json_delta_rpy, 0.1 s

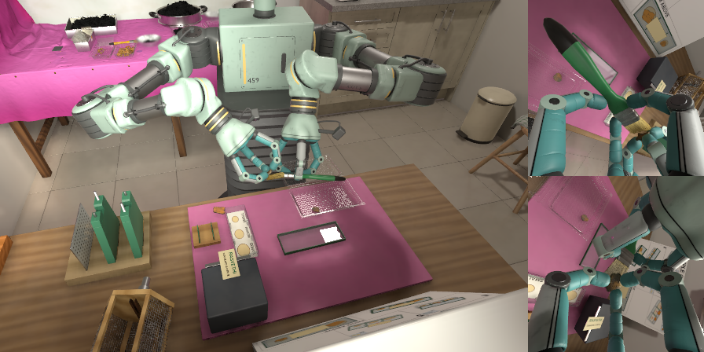R 509 -43 200, 39 66 -64, 80 10 59, 17, tips 0 -18 132, 13 8 133, -14 8 132. L 512 18 181, 49 -13 -86, 86 -12 50, 31, tips 0 25 132, 19 -11 131, -21 -13 132. Base. Camera 1051 -126 688, -73 9 -67, 12 99 1

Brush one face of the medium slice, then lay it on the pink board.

{"right": {"position": {"x": 0.0, "y": 0.6, "z": 0.1}, "grip": 0.02}, "left": {"position": {"x": -1.7, "y": 3.9, "z": 1.8}, "grip": 0.12}}
